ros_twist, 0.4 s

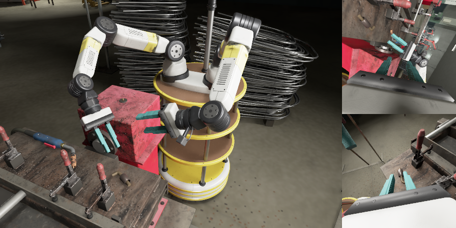R 763 -106 936, 29 63 -72, 91 -41 0, 30. L 708 10 1045, 1 -93 -37, 11 -37 92, 50. Camera 1239 343 1517, -75 -33 -57, -40 92 0

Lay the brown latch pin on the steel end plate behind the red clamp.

right_twist: {linear: {x: -0.002, y: -0.003, z: 0.015}, angular: {x: 0.00, y: 0.00, z: 0.00}}
right_gripper: {position: 0.030}
left_twist: {linear: {x: 0.000, y: 0.000, z: 0.000}, angular: {x: 0.00, y: 0.00, z: 0.00}}
left_gripper: {position: 0.050}
